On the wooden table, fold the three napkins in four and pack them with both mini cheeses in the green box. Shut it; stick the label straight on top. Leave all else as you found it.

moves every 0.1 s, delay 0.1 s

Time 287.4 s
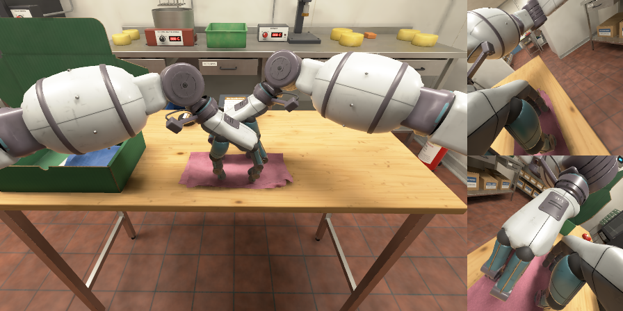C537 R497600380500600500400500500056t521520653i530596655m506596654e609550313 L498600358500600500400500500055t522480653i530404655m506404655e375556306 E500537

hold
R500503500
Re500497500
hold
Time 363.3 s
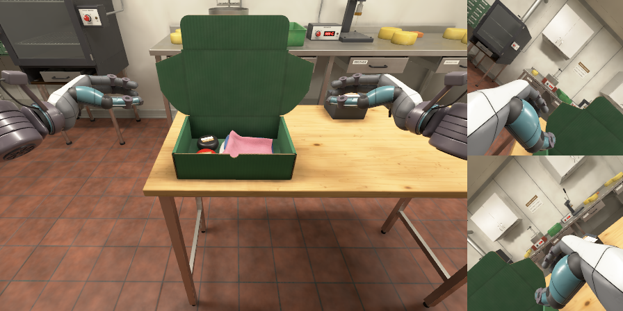C537 R560557386413521546544489589048t521524653i530592655m506592655e662555247 L432557386586520547547510412047t521476653i530408655m506408654e332567246 E500537

R499502530501507512500e482548522 L502502530502494489500e521538522
R496503532500506511500e477550525 L505503532501494490500e524538525
R494502531500505509500e475548525 L507502530501495491500e526535525
R491501522500504506500e478538520 L510501521501496494500
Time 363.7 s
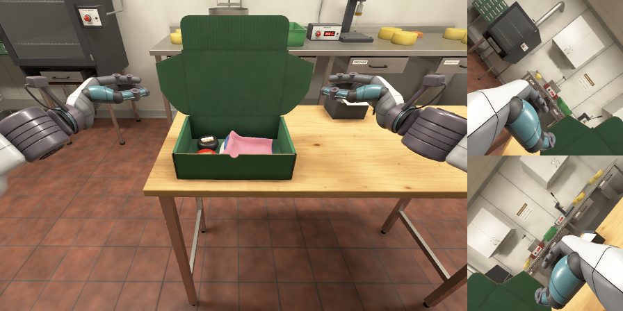C537 R560558398416506554554497584048t521524653i530592655m506592655e655572256 L432558398584506555555503416047t521476653i530408655m506408654e340582254 E500537

R488500511501503504500 L512500512501498497500
R484499504 L515499505500499498500
R482499503 L518498503
R481500503 L519500502
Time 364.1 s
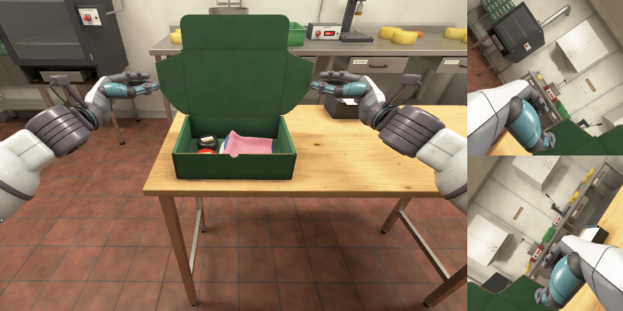C537 R554557405418500557557500582048t521524653i530592655m506592655e647585264 L438557405582500557557500418047t521476653i530408655m506408654e349591263 E500537

R482501502 L518501502
R484500500 L515501501
R488500500 L512499500
R493500500 L507499499
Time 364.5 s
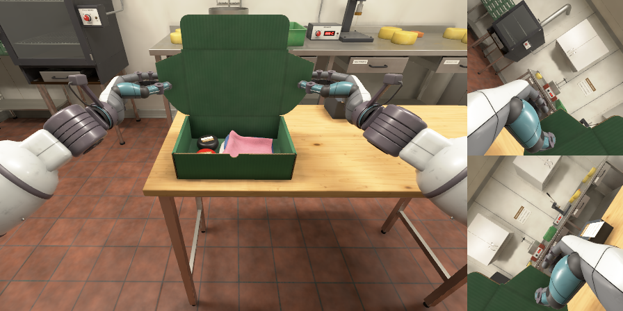C537 R547558406418500557557500582048t521524653i530592655m506592655e643589267 L445558406582500558558499418047t521476653i530408655m506408654e353595266 E500537

hold
hold
hold
Rt500505500i500496500m500496500 Lt500496500i500503500m500503500
Rt500506500i500494500m500495500 Lt500494500i500505500m500505500
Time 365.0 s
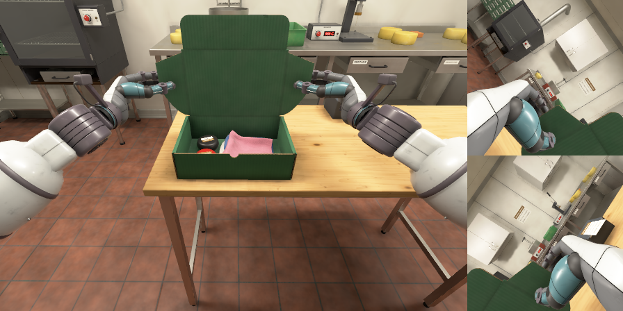C537 R546558406418500557557500582046t521525653i530591655m506591655e642589268 L446557406582500558558499418046t521475653i530409655m506409654e353595267 E500537

Rt500506500m500495500 Li500505500m500505500
Rt500504500i500494500m500495500 Lt500495500i500505500m500505500
Rt500504500i500494500m500495500 Lt500496500i500505500m500505500
Rt500504500i500494500m500495500 Lt500496500i500505500m500505500
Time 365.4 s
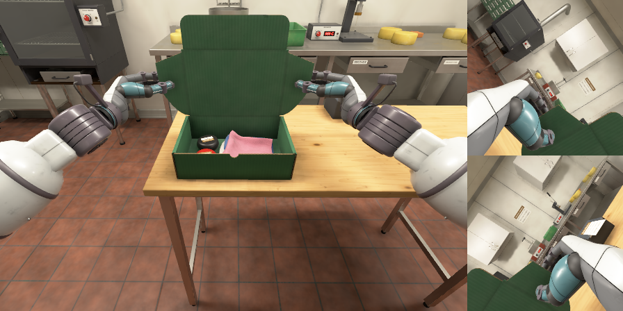C537 R546558406418500557557500582032t522531653i530583655m506584655e642589268 L446557406582500558558500418033t522469654i530416655m506416654e353595267 E500537

Rt500504500i500494500m500495500 Lt500495500i500505500m500505500
Rt500504500i500494500m500495500 Lt500495500i500505500m500505500
Rt500504500i500494500m500495500 Lt500495500i500505500m500505500
Rt500504500i500494500m500494500 Lt500495500i500505500m500505500
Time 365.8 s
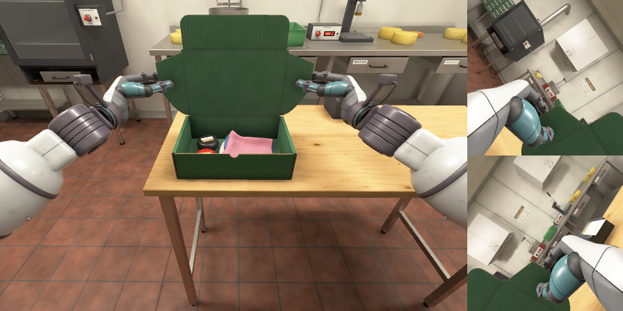C537 R546558406418500557557500582022t522535653i530577655m506579655e642589268 L446557406582500558558500418022t522464654i530421655m506421654e353595267 E500537

Rt500505500i500494500m500494500 Lt500495500i500505500m500505500
Rt500505500i500494500m500494500 Lt500495500i500505500m500505500
Rt500505500i500493500m500494500 Lt499495500i500505500m500505500
Rt499505500i500493500m500494500 Lt499495500i500506500m500505500
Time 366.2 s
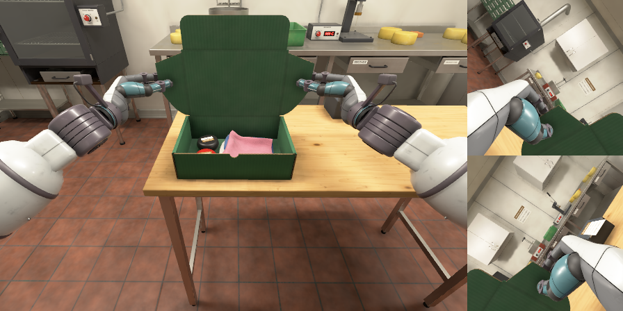C537 R546558406418500557557500582008t522541653i530569655m506571655e642589268 L446557406582500558558500418009t522457654i530428655m506428655e353595267 E500537

Rt499505500i500499499m500494500 Lt500495500i500506500m500505500
Rt500503499i500496498m500500499 Li500506500m500506500
Rt501507497i500494497m500500498 Lt500496498i500502498m500501499
Lt501493497i500504497
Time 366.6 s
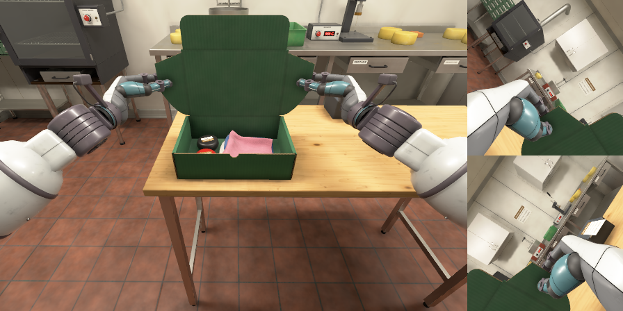C537 R546558406418500557557500582004t522543654i530567655m506567655e643589268 L446557406582500558558499418003t521456654i530431656m506432655e353595267 E500537

Rt500507499i500494499m500498500 Lt501492497i500502498
Rt500506499 Lt501492498i500504499m500503499
hold
hold
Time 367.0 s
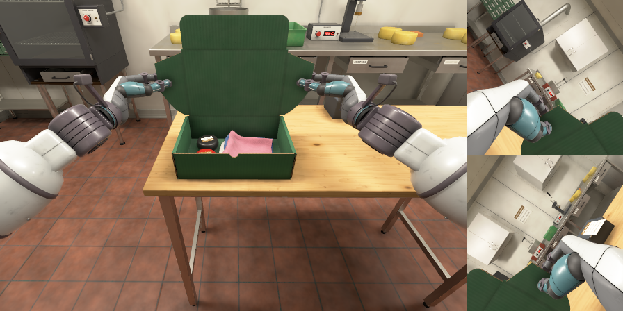C537 R546558406418500557557500582003t522543654i530566655m506566654e642589268 L447557406582500557557499418002t521454653i530431654m505431654e353595267 E500537

hold
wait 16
R500500499500501500500 L500500499500499500500
R500500498500502500500 L500500498500498500500e501501500
R500500498500503500500t501507498 L501500498500497500500
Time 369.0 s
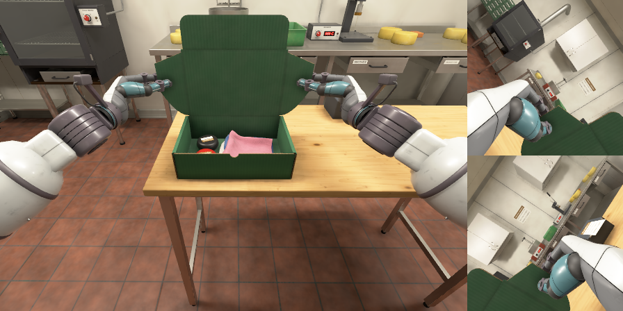C537 R546558405418500558558500582002t522543653i530566655m506566654e642589267 L446557405581500558558499419002t521454653i530432654m505432655e353595266 E500537

R499500498500503500500 L501500498500497500500
R499500497500503500500 L501500497500497500500
R499499496500503500500 L501500496500497500500
R499499496500504500500 L501500496500496500500
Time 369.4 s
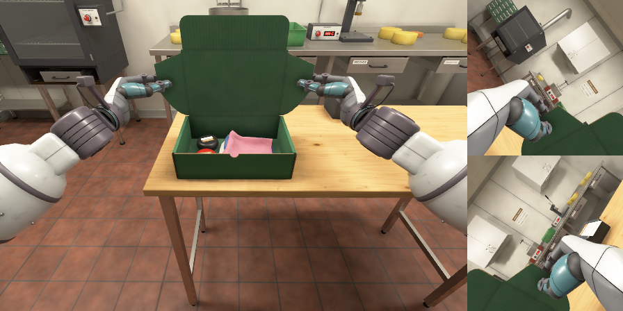C537 R545558405421500561561500579002t522543653i530566655m506566654e642591267 L447558404579500561561499421002t521454653i530432654m505431655e354597266 E500537

R499500496500504500500 L502500496500496500500
R498500495500505500500 L502500495500496500500
R498500495500505500500e491515500 L502500495500496500500
R498500495500505500500e489517500 L502500495500495500500
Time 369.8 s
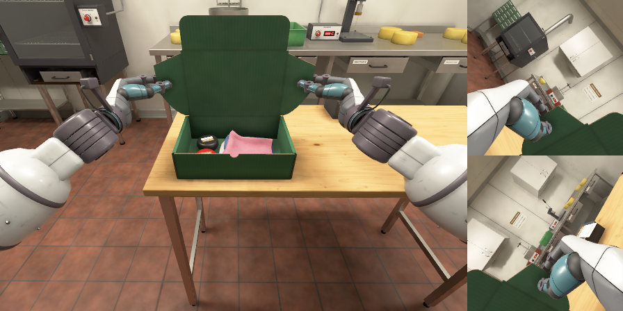C537 R545558403424500565565500576002t522543653i530566655m506567654e640593267 L447558402575500566566500425002t522454653i530432654m505431655e356600266 E500537

R497500495500504500500e491514501 L503500495500495500500
R497500495500504500500m500498498e493510501 L503500495500496500500
R496500495500505500500e493509502 L504500495500496500500
R496499495501505500500 L504500495500496500500
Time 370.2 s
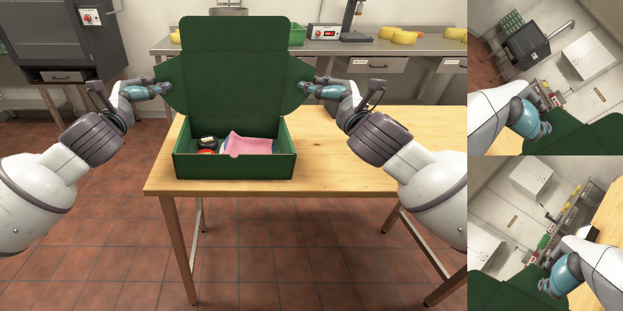C537 R545558401428500570570500572002t522543653i530566655m505567654e637599267 L447558401571500571571500429002t521453653i530432654m505431655e358604266 E500537

R496499495501504500500 L504500494500496500500t500494499m501504498
R496500495500504500500 L504499494500495500500
R495500495500505500500 L505500495500495500500
R494500495500505500500 L505500495500496500500
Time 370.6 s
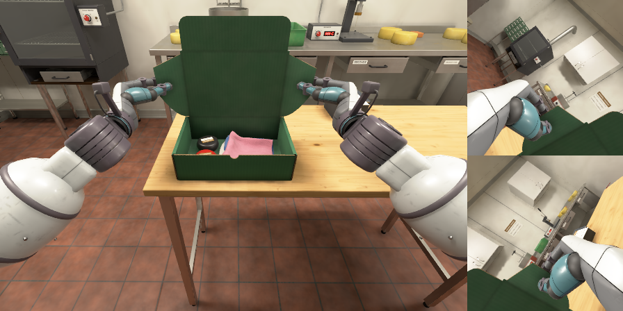C537 R544558399433500574574500567002t522544653i530566655m505567654e635602267 L448558399566500575575500434001t521453653i530432655m506431655e361607266 E500537

R494500496500504500500 L505500496500496500500e507506504
R494500496500504500500 L505499496500496500500e508505504
R494500496500505500500 L506499496500496500500e509506504
R494500496500505500500 L506500495500496500500e510507505
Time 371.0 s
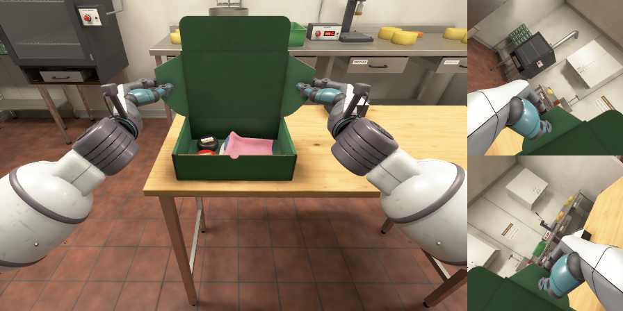C537 R543558397438500579579500562000t522546653i530565655m505567654e631605269 L449558397561500579579500439000t521452653i530432655m506431655e364610268 E500537

R494500496500504500500 L507500495500496500500e510508505
R493500496500503500500 L507500496501496500500e510507505
R493500496500503500500 L507500497500497500500
R494500496500503500500t502503499m501497499 L506500497500497500500
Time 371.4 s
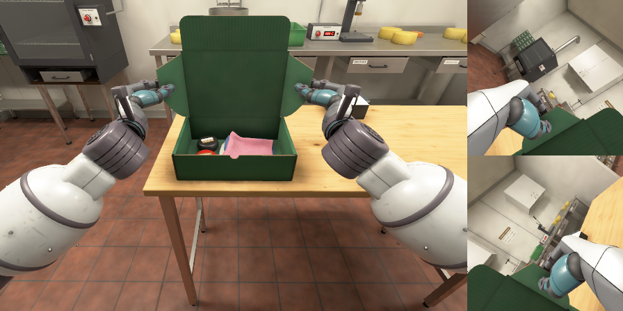C537 R541558395444500583583500556000t522546652i530566655m505567654e627609271 L451558395556500583583500444000t521451653i530432655m506431655e368613269 E500537

R494500497500503500500 L506500497500498500500
R494500498 L506500498500498500500
R495500499500501500500 L505500498
R496500499500501500500 L504500499500499500500
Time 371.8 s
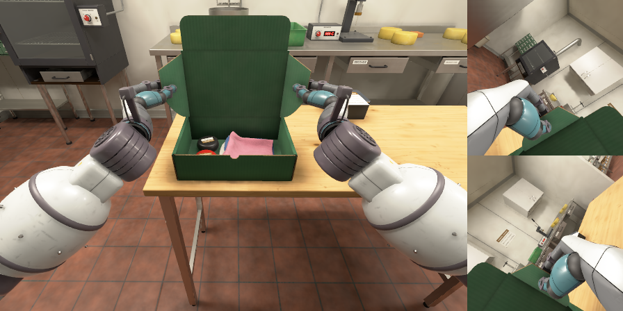C537 R540558394446500584584500554000t522546652i530566655m506567654e624610272 L452558394553500585585500447000t521451653i530432655m506431654e371614271 E500537

hold
hold
L502500500
hold
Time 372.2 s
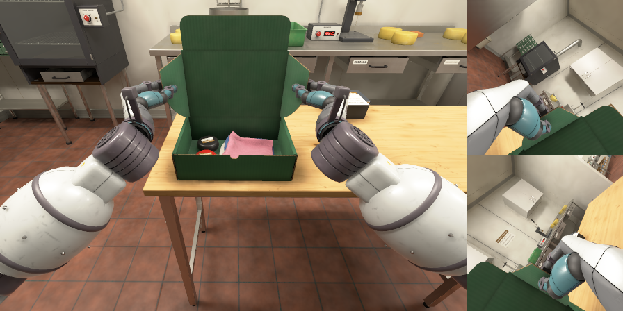C537 R540558394447500585585500553000t523546652i530565655m506566653e624611272 L452558394552500585585500448000t521451653i530432655m506431654e372615271 E500537

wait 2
R498500500 L502500500500500500500
R497500499500501500500 L503500499500499500500
R497500498500502500500 L504500498500498500500
R496500498500502500500 L505500498500498500500
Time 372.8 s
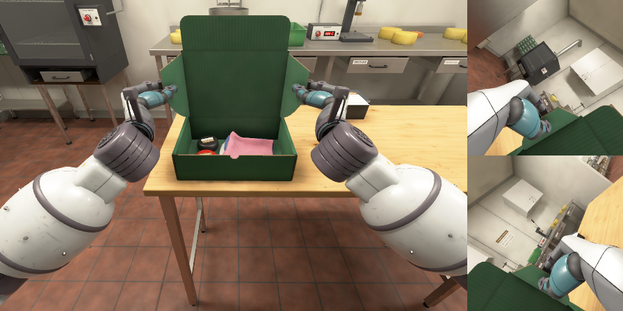C537 R539558394448500585585500552000t523546652i530565655m506566653e623612273 L453558393551500586586500449000t521451653i530432655m506431654e373616271 E500537

R495500497500502500500e495501504 L506500497500498500500
R494500496500503500500e493502506 L507500496500497500500
R493500496500504500500e490504507 L508500496500496500500
R491500496500504500500 L508500496500496500500
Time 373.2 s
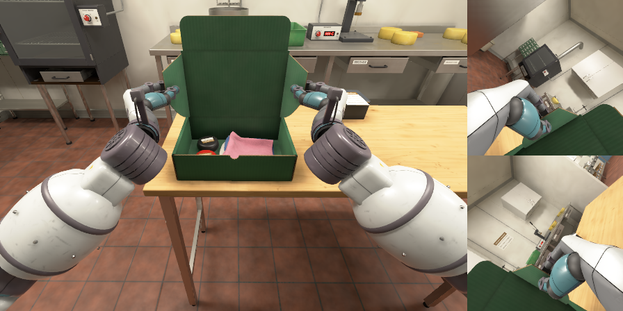C537 R538558393451500587587500549000t523546652i530565655m506566654e621612274 L454558392548500588588500452000t521451653i530432655m506431654e376617272 E500537

R490500496500504500500 L509500496500496500500
R490500496500504500500 L510500497500496500500
R490500497500504500500 L511500497500496500500e514503508
R490500497500504500500 L510500497500496500500
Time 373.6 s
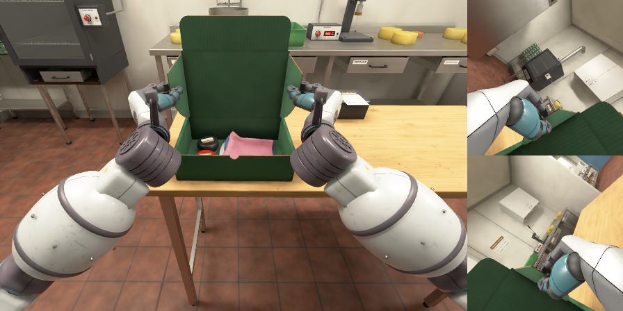C537 R536558391457500590590500543000t523545653i530565655m506566653e616615277 L457558391543500591591500457000t521452653i530432654m506431654e382620275 E500537

R489501496500504500500 L511501496500496500500
R488502496500504500500 L512502496500496500500
R489503495500503500500 L511503495500497500500t502495498
R490504494500503500500 L509504494500497500500
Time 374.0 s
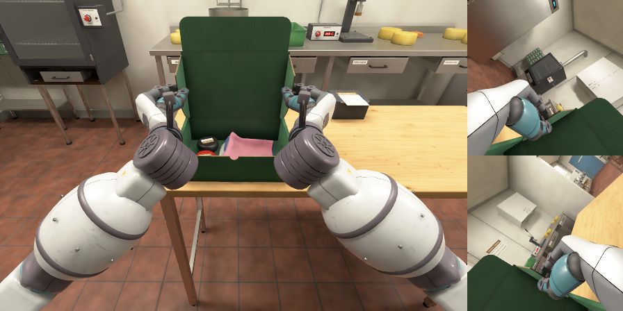C537 R532558390463500593593500537001t523544653i530566655m506566653e609618280 L461558389536500593593500464001t521453654i530432654m506431654e388622278 E500537

R492505492e495503502 L507505492
R494507492 L506506491e500503498
R497507492 L504507491
R497507493499499499500 L503507492
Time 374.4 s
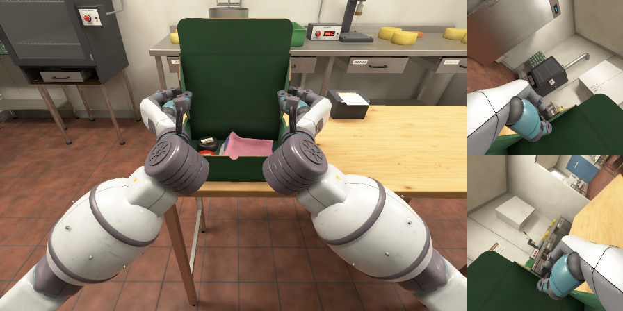C537 R530560386466499594594500534003t523544653i531567656m506567654e607620279 L463560386533499594594500467003t522454653i530431655m506430655e390624277 E500537

R497507494 L502506494
R498506495i499493497 L502505495
R498505497 L502505496
R498504498 L502504497
